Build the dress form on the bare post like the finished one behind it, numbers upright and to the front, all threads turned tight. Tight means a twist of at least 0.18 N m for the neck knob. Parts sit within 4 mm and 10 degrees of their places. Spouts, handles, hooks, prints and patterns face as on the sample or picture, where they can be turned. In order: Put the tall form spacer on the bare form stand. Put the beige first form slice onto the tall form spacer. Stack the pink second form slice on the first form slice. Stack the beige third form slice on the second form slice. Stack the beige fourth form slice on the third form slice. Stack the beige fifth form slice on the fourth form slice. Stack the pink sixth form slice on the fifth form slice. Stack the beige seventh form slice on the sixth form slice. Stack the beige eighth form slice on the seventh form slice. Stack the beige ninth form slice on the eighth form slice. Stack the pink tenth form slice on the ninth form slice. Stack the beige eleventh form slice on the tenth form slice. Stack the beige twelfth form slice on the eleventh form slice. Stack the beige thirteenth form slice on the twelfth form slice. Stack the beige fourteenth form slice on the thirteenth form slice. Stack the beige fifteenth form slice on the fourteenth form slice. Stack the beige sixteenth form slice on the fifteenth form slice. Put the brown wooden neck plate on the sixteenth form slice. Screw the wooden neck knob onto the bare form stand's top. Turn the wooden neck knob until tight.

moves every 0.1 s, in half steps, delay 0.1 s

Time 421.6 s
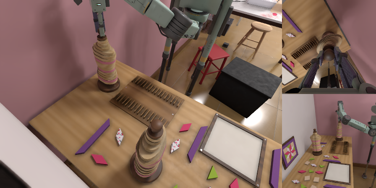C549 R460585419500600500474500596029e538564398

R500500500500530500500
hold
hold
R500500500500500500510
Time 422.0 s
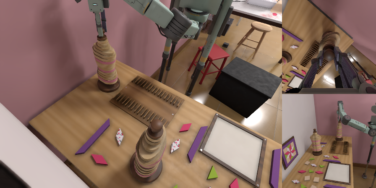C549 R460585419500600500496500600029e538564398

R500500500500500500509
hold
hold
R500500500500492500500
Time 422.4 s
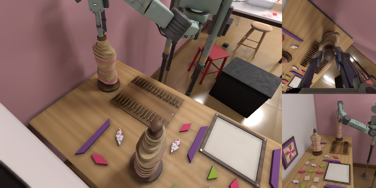C549 R460585419500600500496500600038e538564398

R500500500500456500500e506488503
R500500500500418500500
R500500500500398500500e511476505
R500500500500392500500
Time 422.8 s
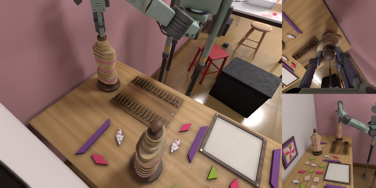C549 R460585419500600500459500591038e539563398

R500500500500390500500e513474507
R500500500500392500500
R500500500500392500500e513472509
R500500500500392500500
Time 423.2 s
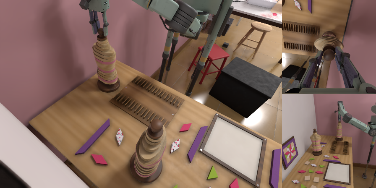C549 R460585419500600500407500537038e542558399

R500498500500394500500
R500498500500394500500e503494503
R500500500500390500500
R500500500500392500500e499504499
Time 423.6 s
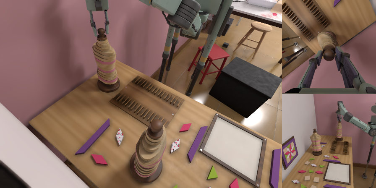C549 R460585419500600500407500463038e543554401

R500500500500390500500
R500500500500390500500e497506497
R500500500500392500500
R501500501500392500500e500502500
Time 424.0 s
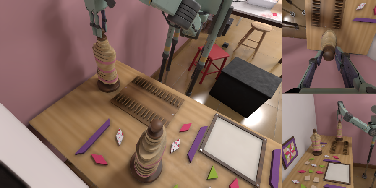C549 R460584419500600500459500409038e543554401

R500500500500392500500
R500500500500394500500e501498501
R500500500500390500500e499502499
R500500500500390500500
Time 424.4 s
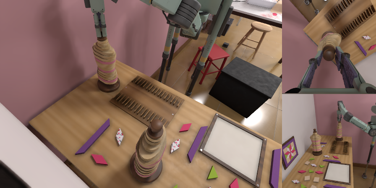C549 R460585419500600500535500406038e544554401

R500500500500394500500e499504499
R500500500500400500500
R500502500500432500500
R500500500500474500500
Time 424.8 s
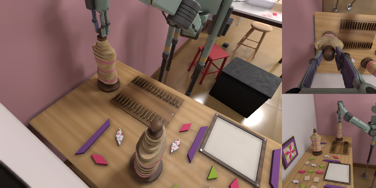C549 R460585419500600500588500452038e543554401

hold
R500500500500500500480
hold
hold
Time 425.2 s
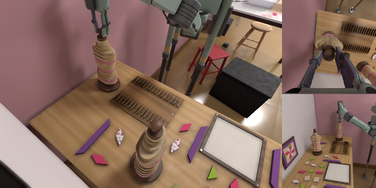C549 R461585419500600500590500457035e544553401

hold
hold
hold
R501500499500508500500
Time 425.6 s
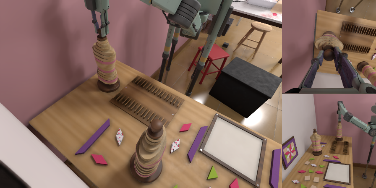C549 R460585419500600500590500457030e544553401

R501500499500544500500
R501500499500582500500
R501500499500602500500e488526489
R500500500500606500500
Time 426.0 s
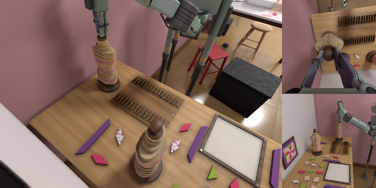C549 R460585419500600500567500426029e542556400

R500500500500606500500e487522493
R501500499500610500500
R501500499500608500500e489520495
R501500499500606500500
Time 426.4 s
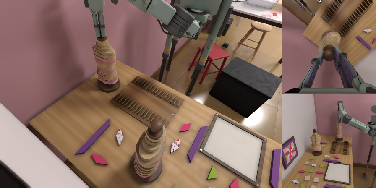C549 R460585419500600500499500400029e540561398

R500500500500608500500e491512497
R500500500500608500500e497504500
R501500499500608500500e500500500
R501500499500606500500e500500500
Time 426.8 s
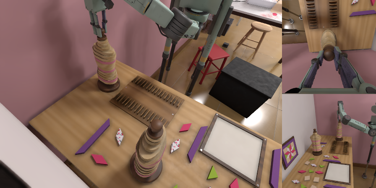C549 R460585419500600500430500428029e538564398

R501500499500608500500e501500499
R500500500500608500500e497500500
R500500500500606500500e497500500
R500500500500608500500e499498501
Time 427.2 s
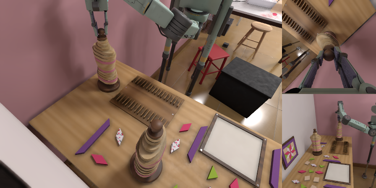C549 R460585419500600500400500496029e538564398

R500500500500608500500e500498500
R500500500500610500500e500500500
R500500500500608500500e500500500
R500500500500604500500e499500501
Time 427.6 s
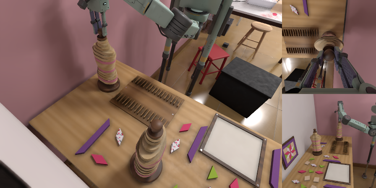C549 R460585419500600500423500564030e538564398

R501500501500570500500
R500500500500532500500
hold
hold
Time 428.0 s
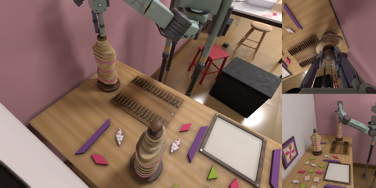C549 R460585419500600500454500589029e538564398

R501500501500502500517
hold
hold
hold
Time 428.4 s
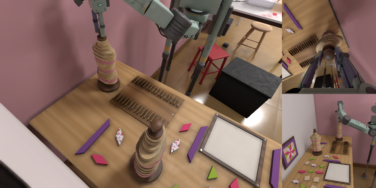C549 R461585419500600500455500589040e538565398

hold
hold
R500498500500500500506
R499492499497500506500
R499482499495500511508
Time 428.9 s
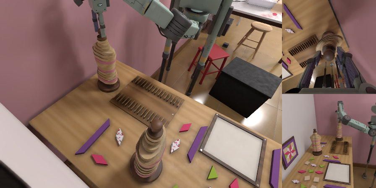C549 R461585419500600500455500589048e538565398

R500470500491500519500
R503460503489500523505e535480492
R511456505488500527500e548478487
R523452508488500530500e556482484
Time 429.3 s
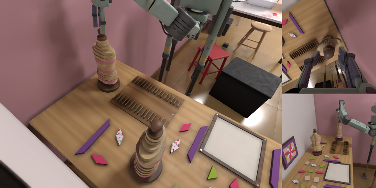C549 R460580419488599495455499589059e543562397

R540456516488500530500e566490479
R552462521490500529500e569494479
R557472524489500523500
R553482522492500517500
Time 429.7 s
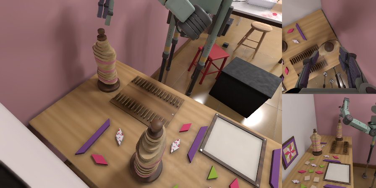C549 R468571422468594486455498589061e555559393

R539490517495502511500
R523496511499502507500
R510500504500500503500
hold
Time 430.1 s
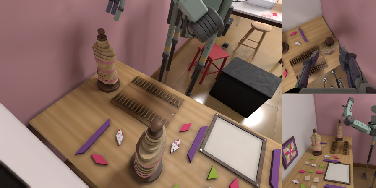C549 R476568426458589482456497590060e564560390

R500500500
hold
hold
hold
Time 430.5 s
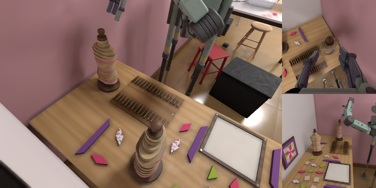C549 R476568426458589482456497590060e564560390

hold
hold
hold
hold
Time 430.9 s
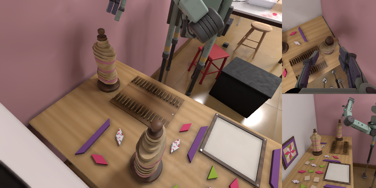C549 R476568426458589482456497590060e564560390

done
